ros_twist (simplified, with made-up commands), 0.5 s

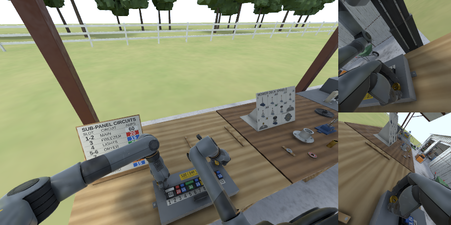R 405 -389 75, 1 0 -100, -10 -99 0, 17, tips 17 29 123, 25 61 125, 6 62 124, -14 42 56. L 397 -59 75, 1 -1 -100, 93 38 0, 17, tips 18 -28 124, 25 -62 124, 6 -61 124, -14 -43 56. Base. Camera 133 -25 707, 76 -24 -61, -30 -95 0

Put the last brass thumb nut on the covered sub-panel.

right_twist: {linear: {x: 0.000, y: 0.000, z: 0.000}, angular: {x: 0.00, y: 0.00, z: 0.00}}
right_gripper: {position: 0.002}
right_thumb: {thumb_x: 0.000, thumb_y: 0.000, thumb_z: 0.000}
right_index: {index_x: 0.000, index_y: 0.000, index_z: 0.000}
right_middle: {middle_x: 0.000, middle_y: 0.000, middle_z: 0.000}
right_ring: {ring_x: 0.000, ring_y: 0.000, ring_z: 0.000}
left_twist: {linear: {x: 0.001, y: 0.004, z: 0.001}, angular: {x: 0.00, y: -0.01, z: -1.68}}
left_gripper: {position: 0.002}
left_thumb: {thumb_x: 0.000, thumb_y: 0.000, thumb_z: 0.000}
left_index: {index_x: 0.000, index_y: 0.000, index_z: 0.000}
left_middle: {middle_x: 0.000, middle_y: 0.000, middle_z: 0.000}
left_ring: {ring_x: 0.000, ring_y: 0.000, ring_z: 0.000}
cmd_vel: {linear: {x: 0.000, y: 0.000}, angular: {z: 0.000}}
